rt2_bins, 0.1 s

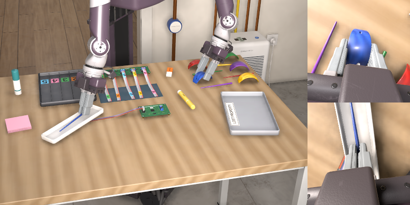R 169 -662 32, -4 -39 -92, -99 11 0, 6. L 404 -210 25, -23 -44 -86, -88 47 -1, 39. Camera 1037 -1776 879, -41 76 -50, 88 48 1

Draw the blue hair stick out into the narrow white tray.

0 128 128 126 128 129 127 239 128 128 128 128 128 128 175
